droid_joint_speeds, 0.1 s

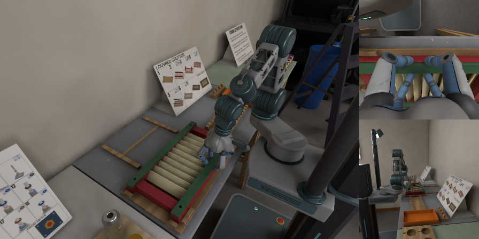R joints 39 -118 9 123 8 46 29, 285 201 63, 10 0 -99, 71 70 7, 44, tips 0 -32 156, 32 0 156, 0 31 156, -31 0 156. Torso joints 583. Base. Camera 84 774 696, 43 -68 -59, -84 -54 1

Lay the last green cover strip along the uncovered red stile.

[-0.01, 0.01, 0.04, 0.00, -0.01, -0.03, 0.00, 0.82, 0.000, 0.000, 0.000, 0.000, 0.000, 0.000, 0.000, 0.000, 0.000, 0.000, 0.000, 0.000, 0.000, 0.000, 0.000, 0.00]
